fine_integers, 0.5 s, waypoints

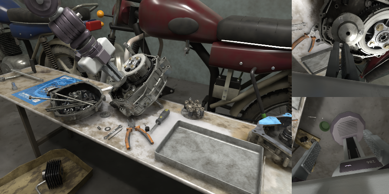R 306 43 493, 0 0 -100, 0 -100 0, 104. L 373 612 156, 59 10 -80, 69 46 57, 7. Camera 288 14 406, 25 85 -47, 96 -29 0
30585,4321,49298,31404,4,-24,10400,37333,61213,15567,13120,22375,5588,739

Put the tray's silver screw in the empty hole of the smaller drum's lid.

30584,4334,49308,31399,17,-31,10400,37045,61274,15115,23303,14831,8614,0
